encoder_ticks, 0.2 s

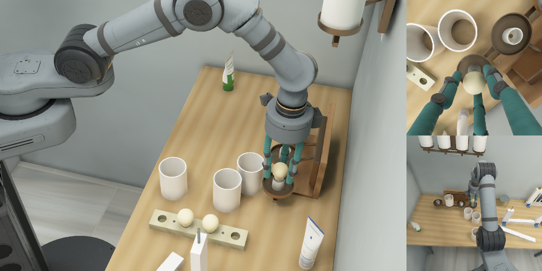R joints 19 12 52 83 -14 53 -3, 582 -277 123, -1 0 -100, 67 75 0, 46. Torso joints 801. Camera 120 -940 1010, 26 67 -70, 93 -37 0
2268,2179,2640,2991,1885,2649,2017,46,801

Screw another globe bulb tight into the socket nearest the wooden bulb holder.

2313,2121,2637,2997,1892,2646,1703,46,801
